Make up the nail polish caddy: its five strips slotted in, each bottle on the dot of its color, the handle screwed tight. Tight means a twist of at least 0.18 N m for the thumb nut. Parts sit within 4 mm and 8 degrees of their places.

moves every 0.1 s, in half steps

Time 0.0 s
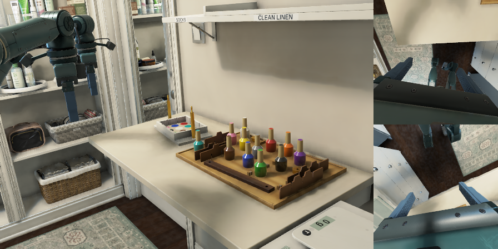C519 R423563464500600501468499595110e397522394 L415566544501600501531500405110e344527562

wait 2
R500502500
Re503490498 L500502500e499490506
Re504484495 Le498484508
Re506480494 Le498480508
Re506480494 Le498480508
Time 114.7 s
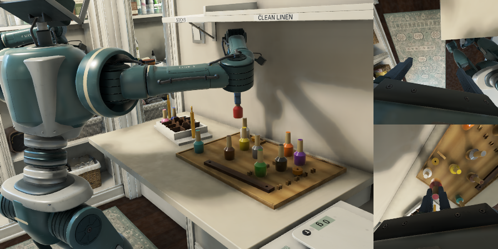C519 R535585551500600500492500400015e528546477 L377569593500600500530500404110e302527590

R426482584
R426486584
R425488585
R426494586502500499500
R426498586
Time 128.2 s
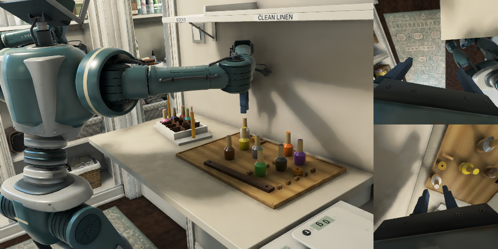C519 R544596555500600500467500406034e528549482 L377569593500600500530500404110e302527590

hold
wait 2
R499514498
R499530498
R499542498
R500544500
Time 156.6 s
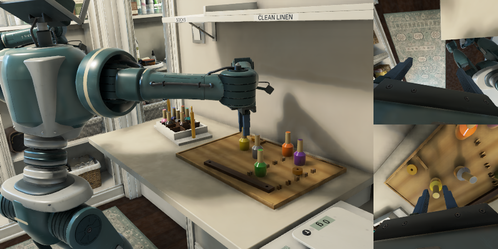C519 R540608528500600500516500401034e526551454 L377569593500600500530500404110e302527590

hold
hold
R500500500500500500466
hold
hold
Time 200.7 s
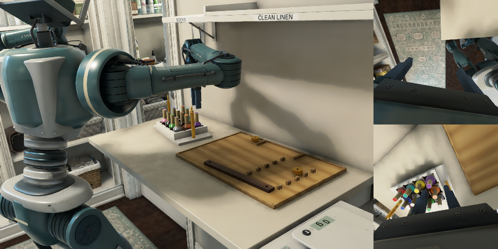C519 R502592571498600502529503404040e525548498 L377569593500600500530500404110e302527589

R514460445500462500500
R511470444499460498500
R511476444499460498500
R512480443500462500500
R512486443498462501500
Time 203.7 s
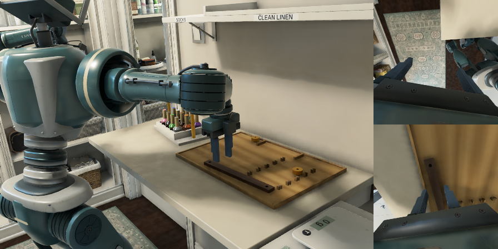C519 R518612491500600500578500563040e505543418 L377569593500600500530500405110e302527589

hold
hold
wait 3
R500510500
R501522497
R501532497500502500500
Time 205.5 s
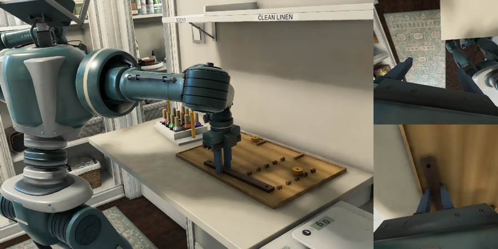C519 R518622490500600500578500562023e506543419 L377569593500600500530500405110e302527589

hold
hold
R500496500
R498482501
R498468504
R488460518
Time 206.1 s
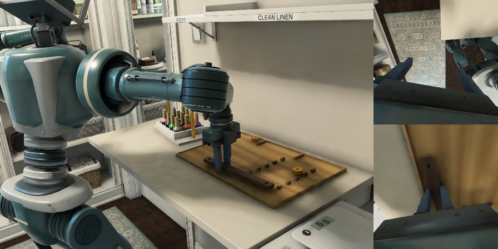C519 R518618491500600500578500562023e506543419 L377569593500600500530500405110e302527589

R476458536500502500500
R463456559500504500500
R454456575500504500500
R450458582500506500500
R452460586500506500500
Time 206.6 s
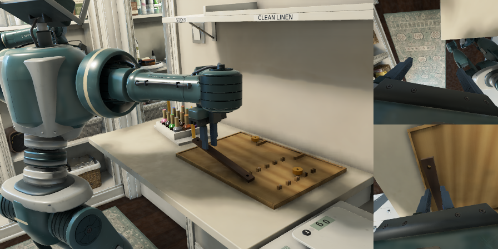C519 R509607504500600500580500560024e516546431 L377569593500600500530500405110e302527589

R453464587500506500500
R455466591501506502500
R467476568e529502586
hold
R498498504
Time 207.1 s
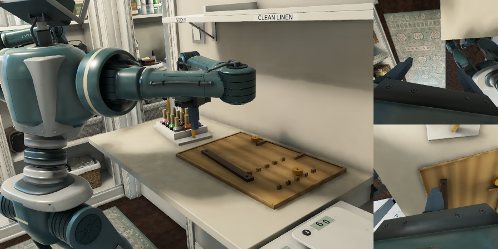C519 R499599525500600500583500556000e526549454 L377569593500600500530500404110e302526589

hold
hold
R509496492500502500540
R521496481500504500500
R538510467500506500500
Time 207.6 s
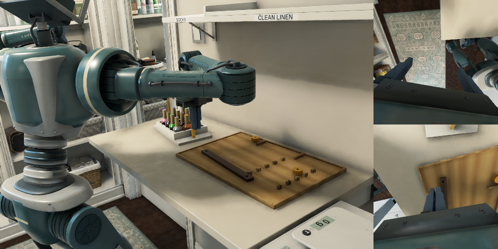C519 R501598523499600500584500555007e525548451 L377569593500600500530500404110e302527589

R550530456500508500500
R554546451499510498500
R551554454499510498500
R536548468
R519536482500504500500
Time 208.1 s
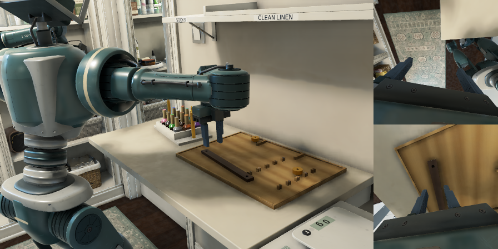C519 R513610512500600500587500549040e519547437 L377569593500600500530500404110e302527589

R507518493
R502506499
hold
hold
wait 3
R500510500
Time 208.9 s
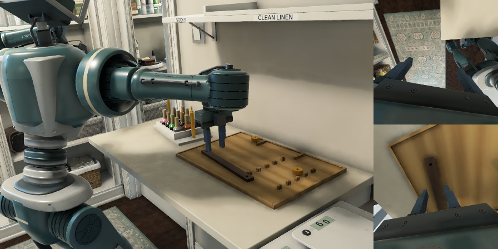C519 R514612511500600500588500548040e519547436 L377569593500600500530500404110e302526589

R500522500500502500500
R500532500
R499536498
R499532498
R500522500
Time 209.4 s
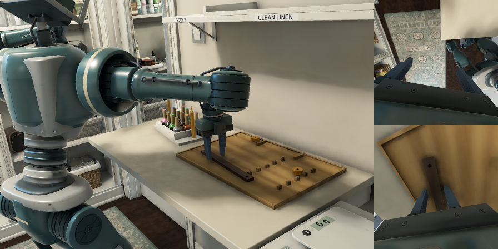C519 R514620511500600500588500547040e519548437 L377569593500600500530500404110e302526589

R500512500
hold
R500500500
R500500500500500500460
hold
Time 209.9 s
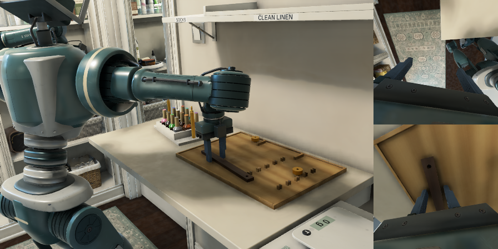C519 R514621511500600500588500547036e520549438 L377569593500600500530500404110e302526589

hold
hold
hold
hold
R500496500
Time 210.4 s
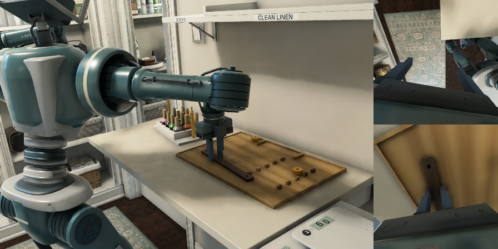C519 R514621511500600500588500547023e520549438 L377569593500600500530500404110e302526589

R500480500
R499462503
R492454510
R483452521
R467450544500502500500
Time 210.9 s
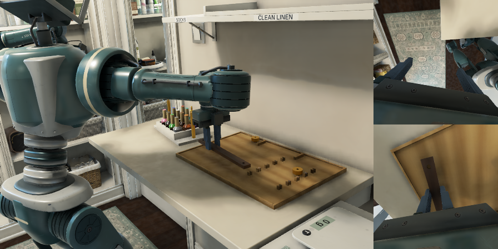C519 R511611514500600500588500547023e520548438 L377569593500600500530500404110e302526589

R451448567
R444452581e536510599
R445456586e530500612
R447458589e522496618
R447460594500502500500e512498622
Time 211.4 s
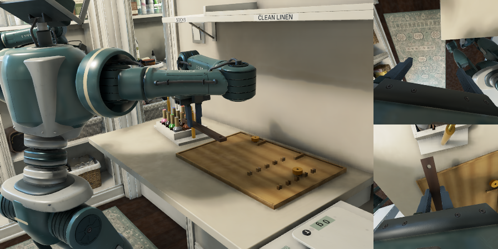C519 R497598536500600500589500546023e528550464 L377569593500600501530500404110e302527589

R450462597
R454464596
R458466598503500501500
R462470601
R465472606502502499500
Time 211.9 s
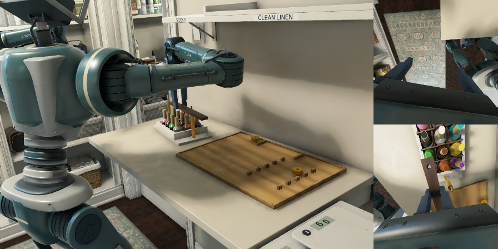C519 R486589563499600500589501545023e525548496 L377569593500600501530500405110e302526589

R468472606
R474476607
R478482607503500501500
R483490603
R487496595
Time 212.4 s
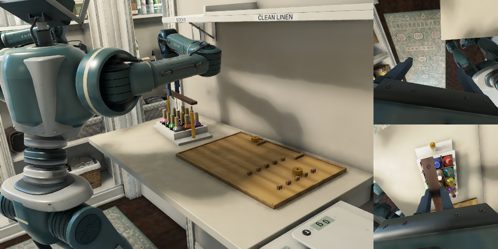C519 R479584591499600500590501544023e512544521 L377569593500600501530500404110e302526589

R492504571502502499500
R498512543
R502512518
R503506505
hold
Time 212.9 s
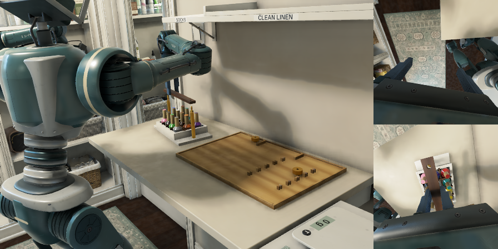C519 R478586599499600501590500543023e505544529 L377569593500600500530500404110e302526589

hold
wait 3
R500502500
R500506500
R500510500497498499500
R499512498
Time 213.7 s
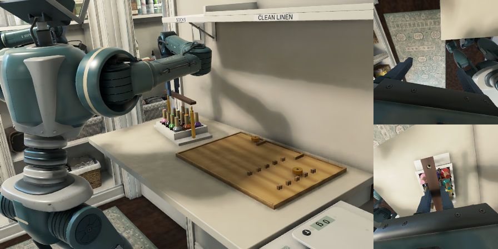C519 R479587599499600500590500544023e505544529 L377569593500600500530500405110e302526589

R497512499
R500512500
R500512500
R500512500
R500510500
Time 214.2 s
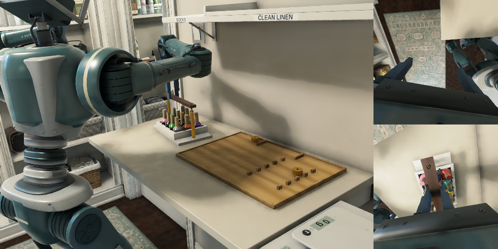C519 R478591599499600500590501544023e505546529 L377569593500600500530500404110e302526589

R500510500
R500512500
R500512500
R500510500
R500510500
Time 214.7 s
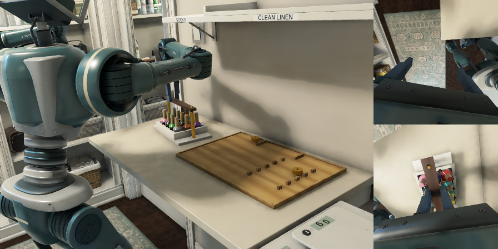C519 R478594599499600500590501544023e505547529 L377569593500600500530500404110e302526589

R500512500
R500512500
R500510500
R500506500
hold
hold
R500500500
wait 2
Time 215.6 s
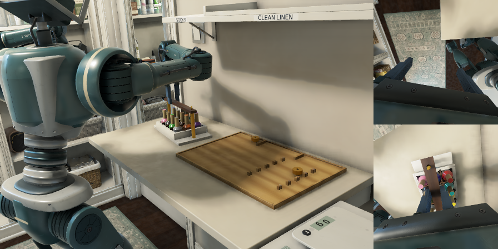C519 R478596599499600500590501544023e505548529 L377569593500600500530500404110e302527589

hold
R500500500500500500515
hold
hold
hold
R500494500
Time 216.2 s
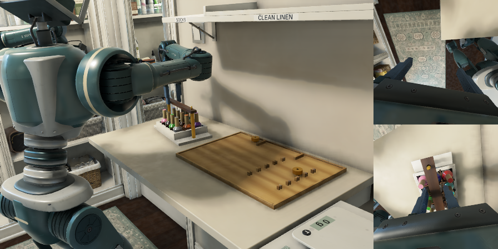C519 R478596599499600500590501544038e505548529 L377569593500600500530500405110e302526589

R500480500
R502468496
R509464489
R521468474
R537476451
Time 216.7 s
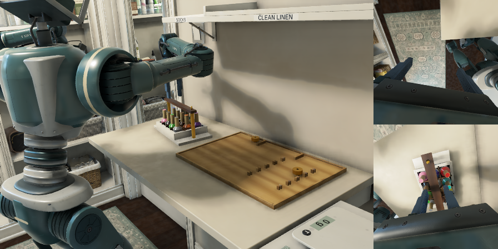C519 R480588596500600500590500544038e508545527 L377569593500600500530500404110e302526589

R552486431
R562492420
R565498415
R564502413
R566504412
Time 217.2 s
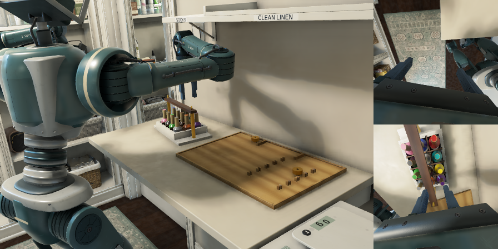C519 R496586575500600501590500544038e522546505 L377569593500600500530500404110e302527589

R564506413
R564508413
R565508415
R565510415
R565512415
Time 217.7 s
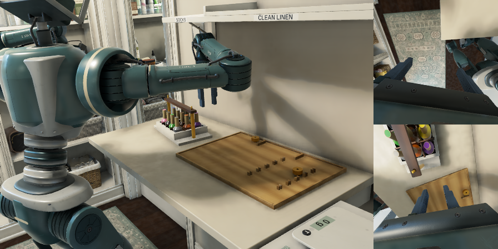C519 R514588552500600501590500544038e528548479 L377569593500600500530500405110e302527589

R566512412498500501500
R564514413
R565514415
R565516415
R565518415
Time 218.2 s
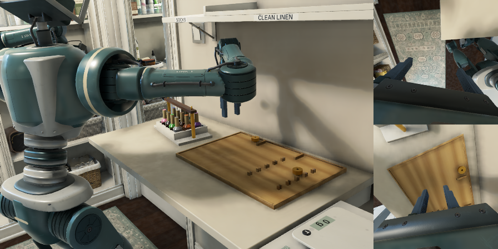C519 R531592529500600500590500544038e526548454 L377569593500600500530500405110e302527589

R565518415
R565518415
R564520413
R564522416
R564524416
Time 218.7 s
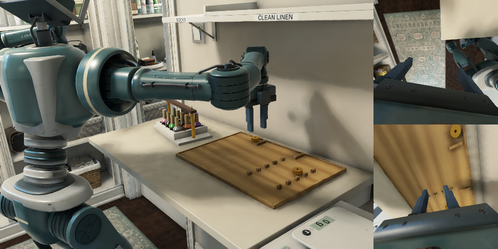C519 R548598506500600500590500544038e519546436 L377569593500600500530500404110e302527589

R562526417
R562528417
R562530420
R558534425
R548534436
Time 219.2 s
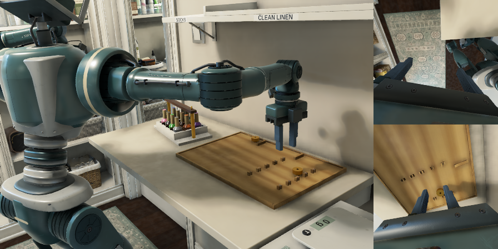C519 R565606484500600500590500544038e514544428 L377569593500600500530500404110e302527589

R531532457
R516524477
hold
R502502499
hold
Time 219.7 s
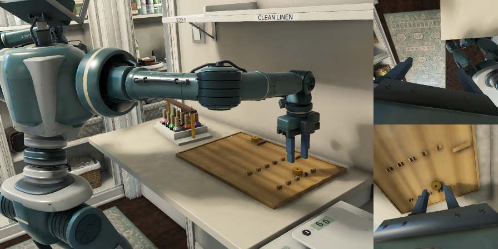C519 R569611477500600500590500544038e513544428 L377569593500600500530500405110e302526589

hold
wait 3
R500512500
R502524499
R501534497
R500538500
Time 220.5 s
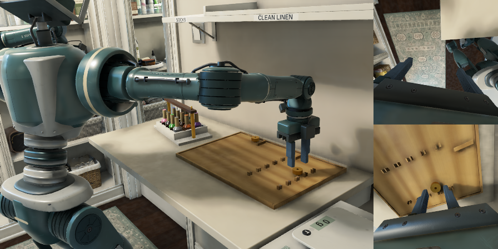C519 R570615477500600500590500544038e514544428 L377569593500600500530500404110e302526589

R500534500
R500526500
R499514498
hold
hold
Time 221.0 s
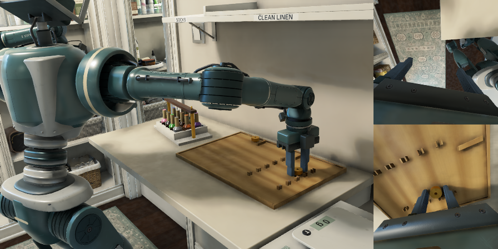C519 R569621477500600500590500544038e515545429 L377569593500600500530500404110e302526589

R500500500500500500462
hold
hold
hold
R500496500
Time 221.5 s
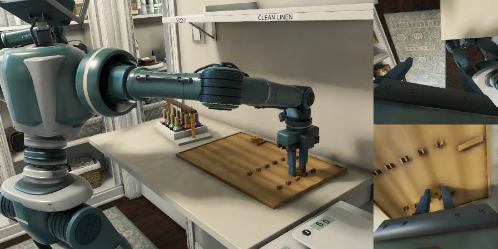C519 R569621477500600500590500544026e515545429 L377569593500600500530500404110e302526589

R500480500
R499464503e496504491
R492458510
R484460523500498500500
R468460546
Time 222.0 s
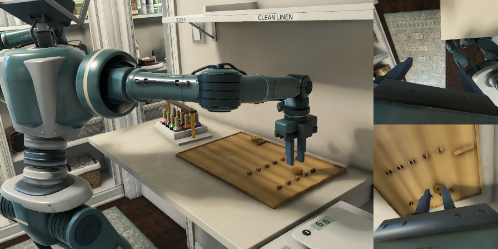C519 R568612480501600500589500545025e514545428 L377569593500600500530500404110e302527589

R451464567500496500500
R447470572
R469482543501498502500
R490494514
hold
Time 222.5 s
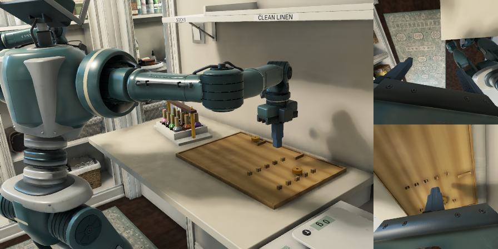C519 R559606492500600500589500547000e515546430 L377569593500600500530500404110e302527589

hold
R510496486500500500540
R523496470500500500540
R537506448500500500540
R547518437500500500532
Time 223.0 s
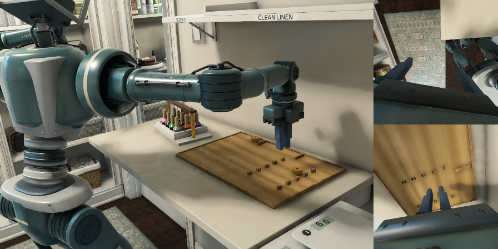C519 R563606486500600500588500547021e514545429 L377569593500600500530500404110e302527589

R537524448
R522524468
R512514485
R504506495
hold
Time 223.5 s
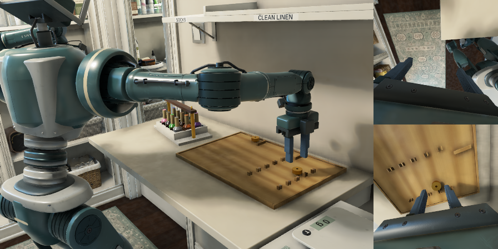C519 R569610478500600501588500547044e513545428 L377569593500600500530500405110e302527589

hold
hold
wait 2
R502514499
R503530498
R503536498
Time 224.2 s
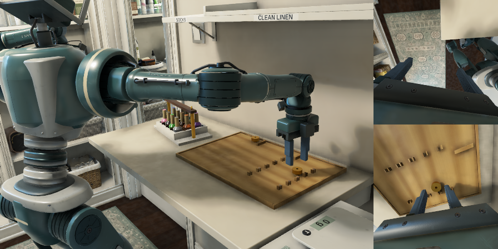C519 R569614478500600500588500547044e514545428 L377569593500600500530500404110e302527589

R502532499
R500528500
R500524500
R500514500
hold
